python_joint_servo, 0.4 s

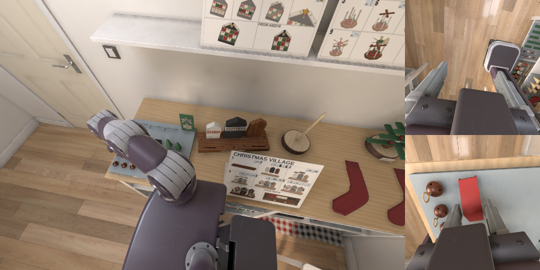R joints 26 79 20 47 0 34 -33, 503 -401 70, 0 0 -100, 13 -99 0, 46. L joints 48 19 21 107 0 33 -48, 301 454 340, 0 0 -100, 0 -100 0, 94. Torso joints 882. Base. Head -80 59. Camera -45 -67 962, 9 -51 -86, -98 -17 0
right.servo_j([0.447, 1.372, 0.348, 0.821, -0.003, 0.596, -0.576])
right.gripper.move(0.046)
left.servo_j([0.838, 0.333, 0.375, 1.863, 0.001, 0.572, -0.839])
left.gripper.move(0.094)
torso.move(0.882)
base.move(0.000, 0.000, 0.000)
head.move(-1.396, 1.029)

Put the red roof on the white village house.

right.servo_j([0.447, 1.409, 0.339, 0.795, -0.003, 0.592, -0.576])
